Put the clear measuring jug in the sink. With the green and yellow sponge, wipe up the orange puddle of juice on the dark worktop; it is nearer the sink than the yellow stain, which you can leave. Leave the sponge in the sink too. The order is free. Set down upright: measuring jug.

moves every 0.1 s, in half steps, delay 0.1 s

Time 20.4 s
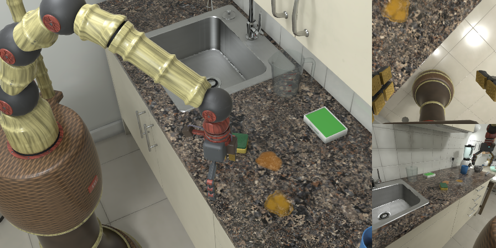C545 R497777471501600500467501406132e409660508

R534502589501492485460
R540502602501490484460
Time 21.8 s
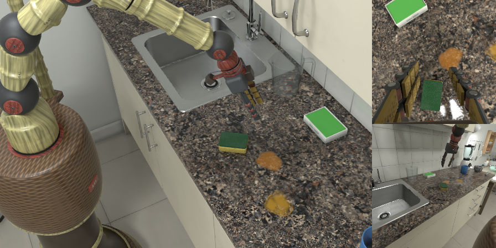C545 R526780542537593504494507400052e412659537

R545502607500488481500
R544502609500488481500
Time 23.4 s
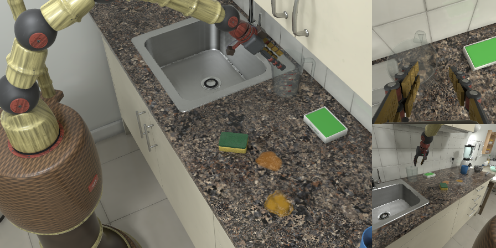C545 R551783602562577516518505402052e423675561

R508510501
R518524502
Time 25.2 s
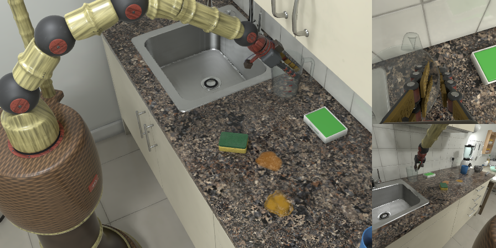C545 R566801606562577515518505402014e437694565

R474440515
R455432527
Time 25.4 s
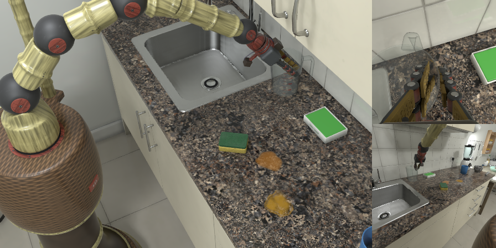C545 R565798606563576515518504402014e436692565

R430446547502506501500
R411472561502510501500
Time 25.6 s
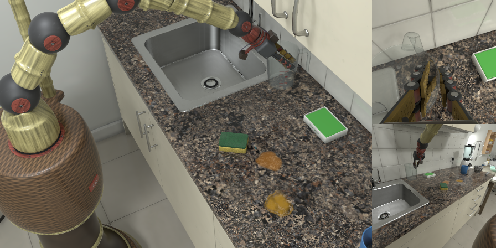C545 R560792609563576515518505402014e432687566

R402490569500510500500
R401496571500508500500
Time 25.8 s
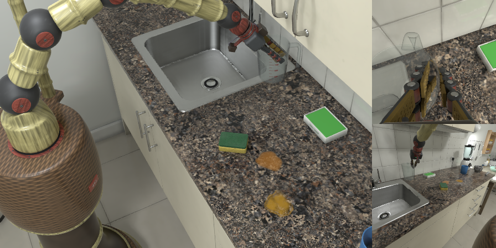C545 R551790616563576513514505401014e426683569

R402496569502510501500
R400498568502510501500
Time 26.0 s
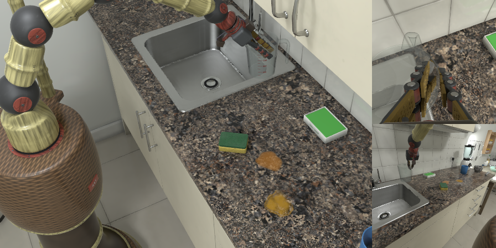C545 R542790623564576511511505401014e420682572

R400498566502510501500
R400500566501508503500
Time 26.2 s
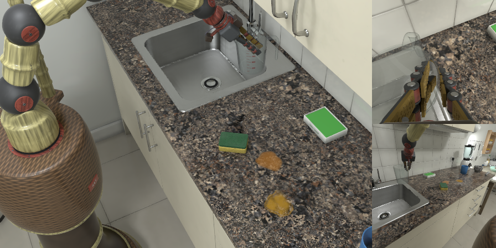C545 R532790630565576509508505400014e413681575

R405514566501510503500
R412536562502510501500
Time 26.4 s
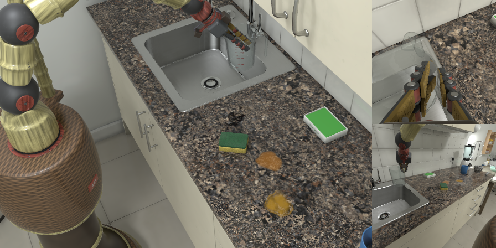C545 R523790637564576507505505400014e408681578

R432570547e491546546
R452594531
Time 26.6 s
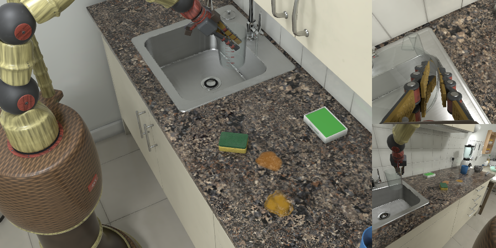C545 R514795643565576505501506400014e404683581

R475610513
R488612504
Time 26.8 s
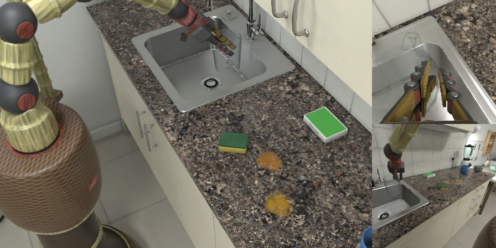C545 R511806646565576505501505400014e403688585

R494612498
R497612497
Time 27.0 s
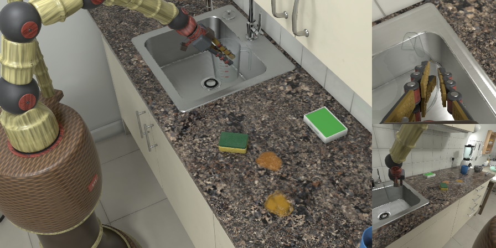C545 R510817646564576505501505400014e405695587

R497602497500500500500
R497588497
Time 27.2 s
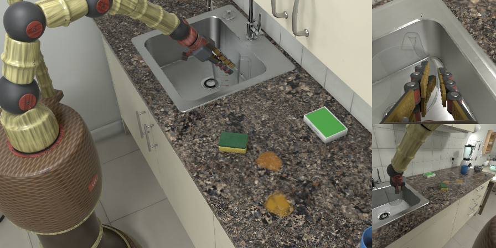C545 R510829646564576505501505400014e407704589

R497564497
R497546497
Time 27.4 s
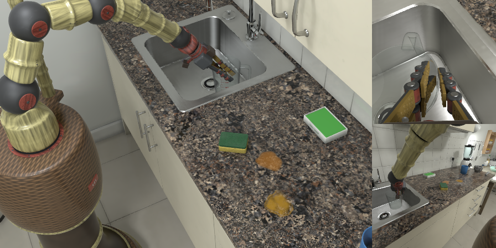C545 R510836646564576504500505400014e408711591

R499528497
R497520497
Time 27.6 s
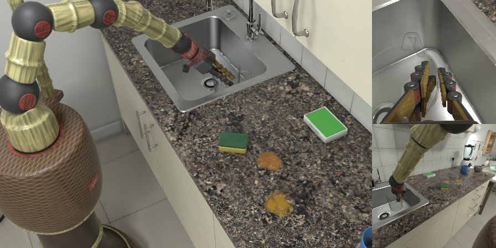C545 R510842646564576504500505400014e409716591

R497512497
hold
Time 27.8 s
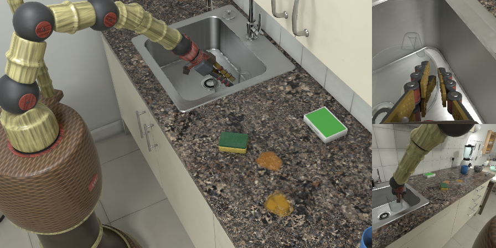C545 R510844646564576505501506400014e409718591

hold
R498496499
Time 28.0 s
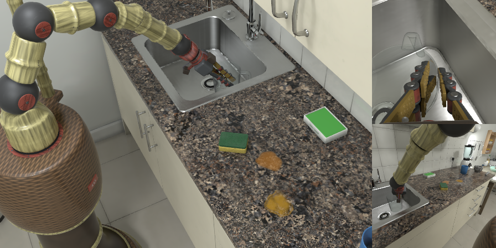C545 R510844646564576505501506400014e409718591

hold
hold
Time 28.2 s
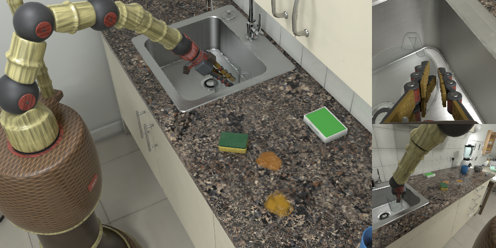C545 R510844646564577504501505400014e410718591

hold
R496494499
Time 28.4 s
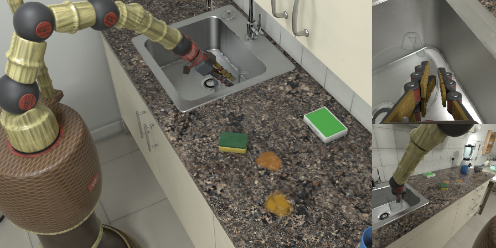C545 R510844646564577504501505400014e409718591

hold
hold
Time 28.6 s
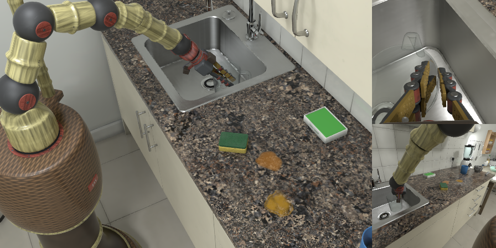C545 R510844646564576504501505400014e409718591

hold
R497494497500500500526
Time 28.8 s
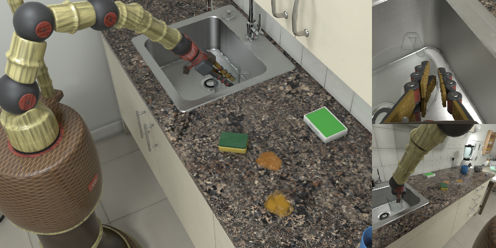C545 R510844647564576504501505400014e409718591

R497496497
hold
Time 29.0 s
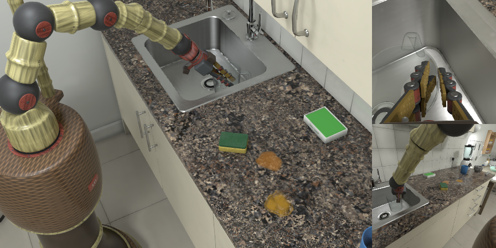C545 R510844646564577504501505400014e409718591

hold
hold
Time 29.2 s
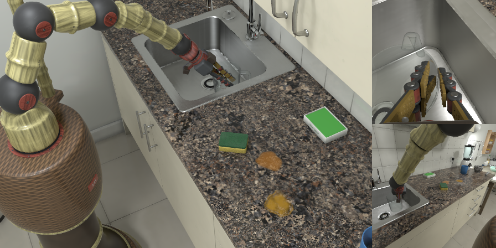C545 R510844646564577504501505400014e409718591

R498496499
hold
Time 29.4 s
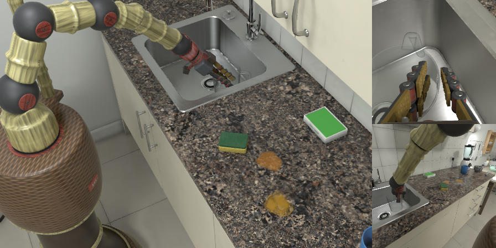C545 R510844646564577504501505400027e409718591

hold
hold
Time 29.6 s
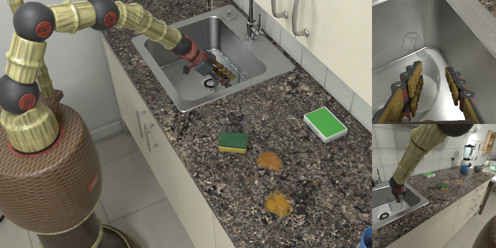C545 R510844647564577504501505400041e409718591

R490490497501500503500
R483482494500500506500
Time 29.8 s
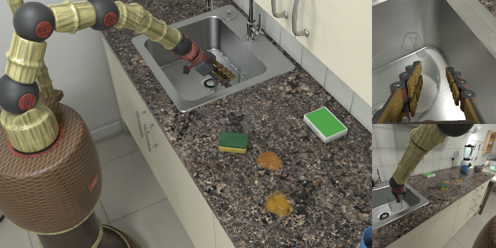C545 R510844646564577504501505400042e409718591

R472460495500500513500
R461438496498498518500
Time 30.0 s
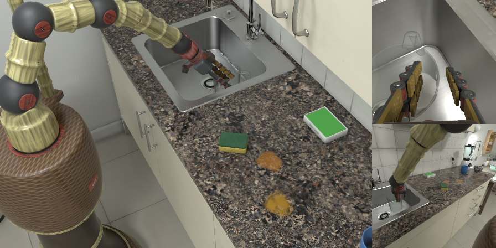C545 R508842646562578504500505400042e409716591

R458418493498498527500
R463412484497500535500
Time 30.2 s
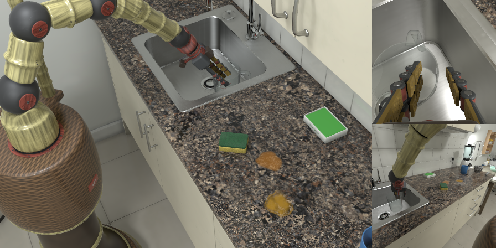C545 R505836646557582505501505400042e409708591

R474412477496500539500
R485416470495500541540
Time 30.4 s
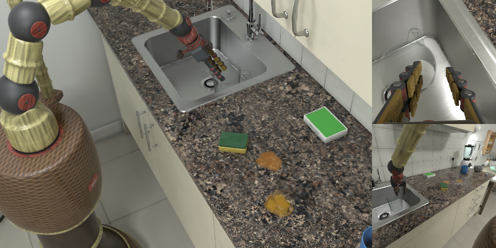C545 R501827644547588504500504400042e411696591

R492424455498500539540
R496432434498502537540
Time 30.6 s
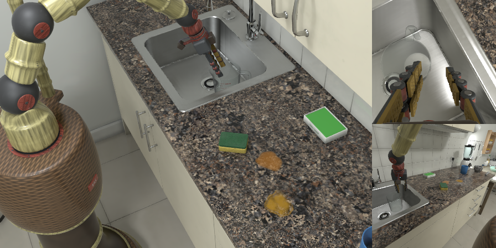C545 R500821642538593502500502400042e413688589

R499452407498504531540
R504472390499506521540
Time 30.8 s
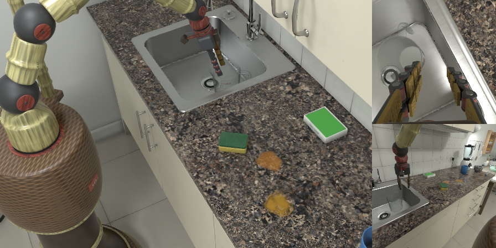C545 R500815636526597502500502400044e415683585

R508490380500508513540
R509494381499508508535
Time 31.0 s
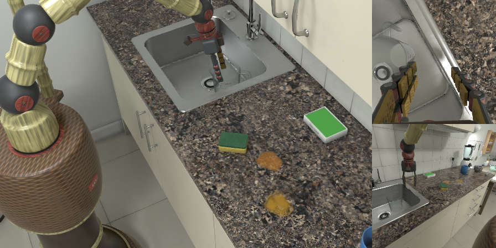C545 R501811623517598502497502400064e417680579

R511494382499508508500
R511492382499508508500
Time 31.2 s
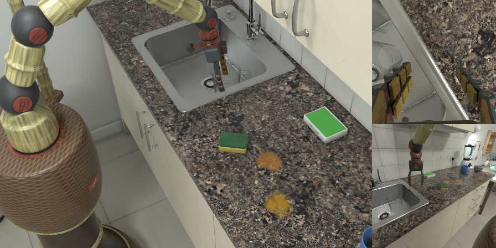C545 R502811614515599502495502400077e418678573

R509494381499508508500
R511494384498508508500
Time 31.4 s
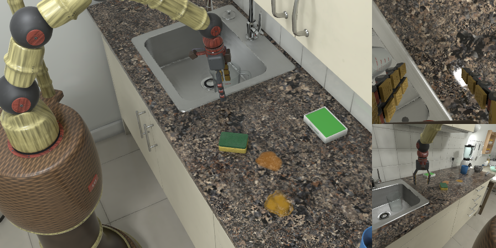C545 R504811599512599501492502400094e420676567

R511492382498508508500
R511494382499508508500
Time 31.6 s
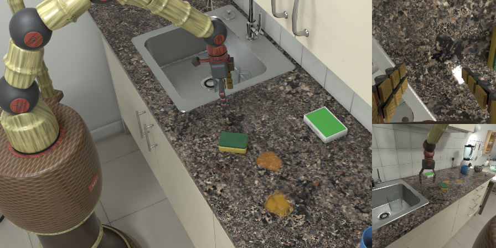C545 R505811590510599501490502401094e421675561

R509494381499508508500
R509494383498508508500
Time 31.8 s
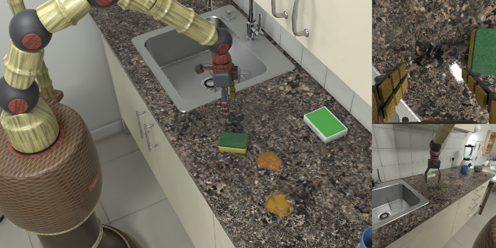C545 R506810579507600501487502401094e422675556

R508492391498508508500
R508494404498506506500
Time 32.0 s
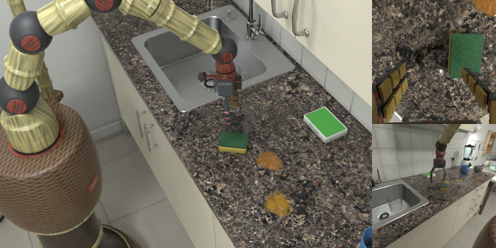C545 R508810564504600501484501401094e424675550

R506496424499504504500
R502496448499504504500
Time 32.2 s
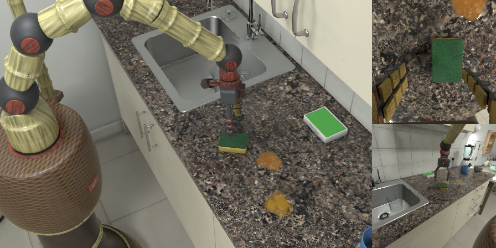C545 R509810555501600501482501402094e425675545

R499494470
hold
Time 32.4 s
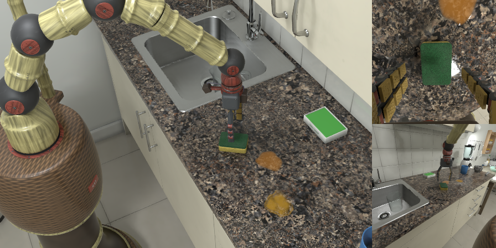C545 R509810550500600501480501402094e426676542

hold
hold
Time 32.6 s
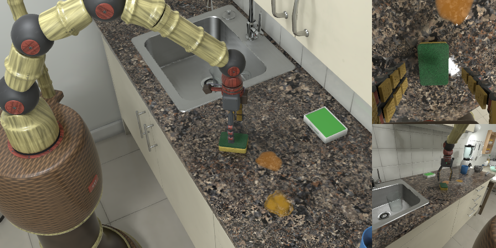C545 R509810550500600500480500402094e426676542

hold
hold
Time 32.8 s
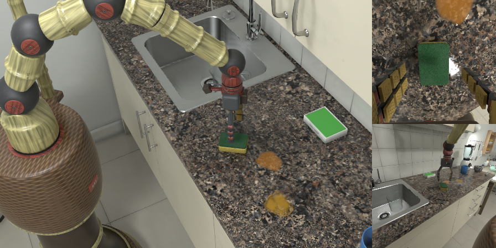C545 R509810550500600500480500402094e426676542

hold
R496494499
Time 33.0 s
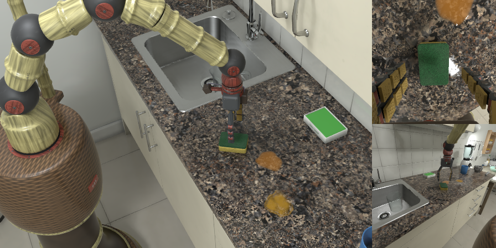C545 R509810550500600500480500402094e426676542

hold
R494494498
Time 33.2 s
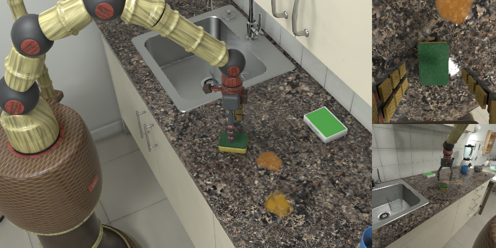C545 R509810550500600500480500402094e426676542

hold
hold
